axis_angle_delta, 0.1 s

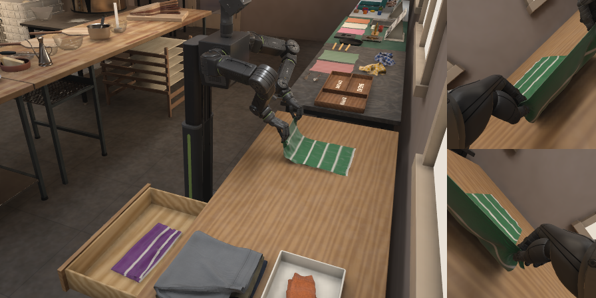R 424 -124 932, 25 -6 -97, 96 9 25, 0, tips 14 35 106, 19 43 106, 4 40 105, -11 38 102, -23 40 92. L 424 119 931, 22 -15 -97, -94 24 -25, 0, tips 13 -32 103, 18 -40 105, 4 -36 104, -10 -39 103, -24 -40 91. Base. Camera 825 -1805 1836, -34 80 -49, 92 40 1

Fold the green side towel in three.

right position: -0.1 0.0 0.1; gripper: 0.1; thumb: 0.4 3.5 -2.0; index: -0.4 -2.1 -1.0; middle: 0.0 -0.8 -0.5; ring: 0.0 0.0 0.0; little: 0.0 0.0 0.0
left position: -0.1 0.0 0.1; rotation: -0.42 -0.35 -0.84 0.1; thumb: 0.3 -2.5 -1.3; index: -0.4 1.8 -1.0; middle: 0.1 0.6 -0.4; ring: 0.0 0.0 0.0; little: 0.0 0.0 0.0
base: 0.1 0.0 0.0
